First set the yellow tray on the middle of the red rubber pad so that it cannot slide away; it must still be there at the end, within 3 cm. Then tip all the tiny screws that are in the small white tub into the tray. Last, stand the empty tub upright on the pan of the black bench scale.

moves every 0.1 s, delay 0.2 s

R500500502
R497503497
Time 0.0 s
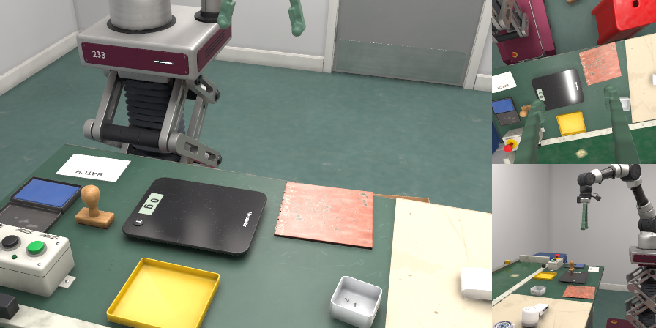C533 R504567440501600500596499472096e467479520

R490510491500500500496
R481519481499500500500
R474527474497500501485
R471530469496500501500
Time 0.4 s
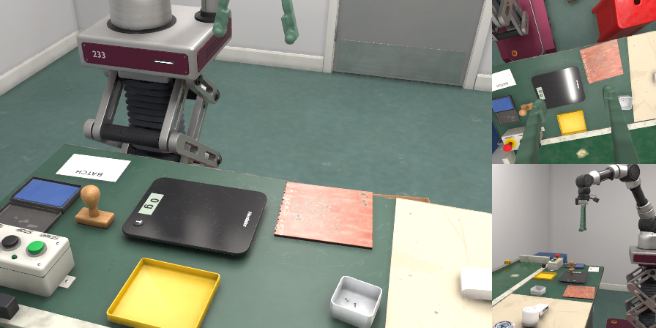C533 R501570437501600500596499472092e466479518

R470531468496500501483
R469532468496500501500
R469532468495500501484
R470531469495500502500
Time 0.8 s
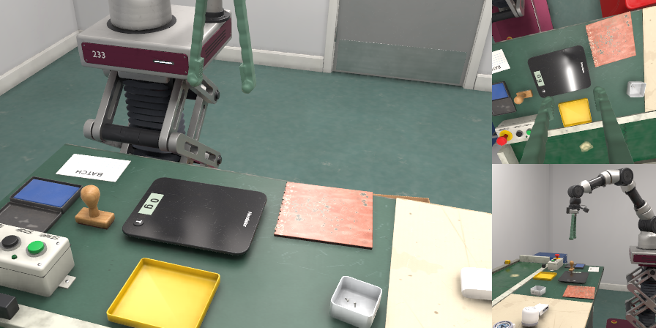C533 R488584423499600495596499472062e464485509

R469532468495500502484
R471532469495500501500
R471534470495500501497
R472536471495500501500
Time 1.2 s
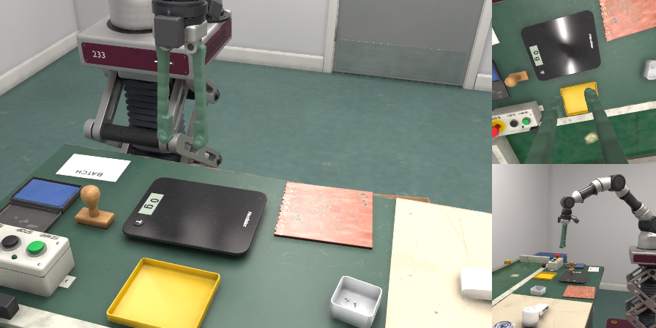C533 R474598408497599490596500472033e461494498

R474538472495500502500
R476541475495500502500
R479543478496500501500
R482539482497500500500
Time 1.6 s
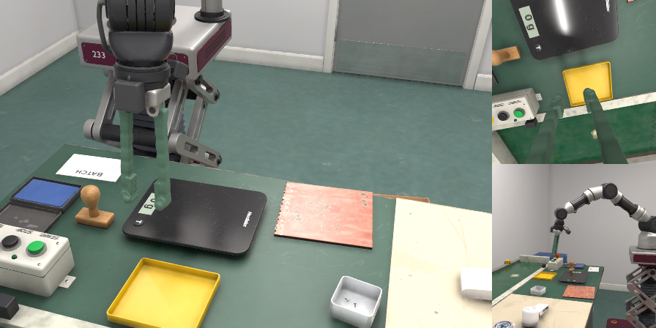C533 R462615395495599484596500471032e457506488

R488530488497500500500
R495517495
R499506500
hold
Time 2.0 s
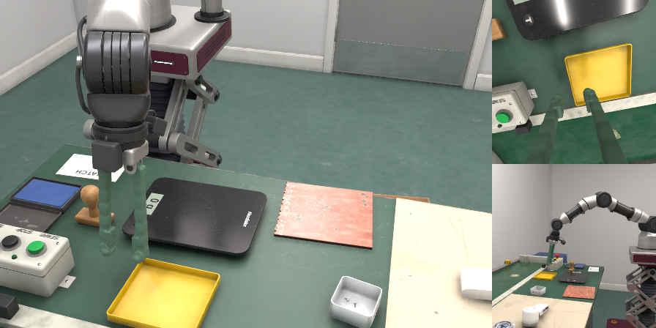C533 R455631387494598481596500471032e453520480

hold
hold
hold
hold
